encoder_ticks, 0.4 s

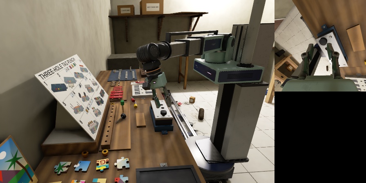R joints -40 91 110 112 16 -99 -20, 512 463 130, -28 12 -95, 83 -47 -31, 40. Torso joints 687. Base. Camera 648 1079 443, -3 -93 -37, -100 5 -3
1598,3082,110,112,2231,924,1822,40,687,0,0,2048

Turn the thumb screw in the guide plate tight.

1535,3072,97,99,2056,1020,1481,40,687,0,0,2048
